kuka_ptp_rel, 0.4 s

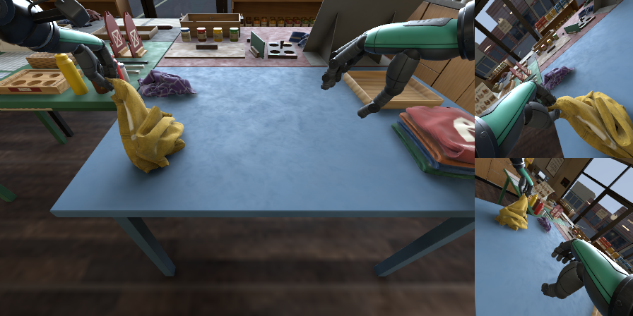R joints 122 79 -86 122 100 -51 4, 516 -184 214, 23 19 -95, 71 63 30, 60, tips 15 9 124, 21 84 125, 4 84 126, -12 85 121, -28 87 109. L joints 90 61 -54 100 64 -74 30, 637 288 174, 15 -1 -99, -99 7 -15, 1, tips 17 -44 121, 21 -61 125, 4 -60 125, -12 -57 122, -27 -58 109. Torso joints 142. Base. Head 0 30. Camera 205 0 379, 70 0 -71, 0 -100 0

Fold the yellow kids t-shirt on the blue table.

R: PTP_REL {A1 -2.80, A2 4.37, A3 1.21, A4 -5.13, A5 11.74, A6 3.23, A7 -16.95}
L: PTP_REL {A1 6.50, A2 -3.46, A3 1.12, A4 1.42, A5 0.89, A6 -1.80, A7 0.36}
L: GRIP(0.0)
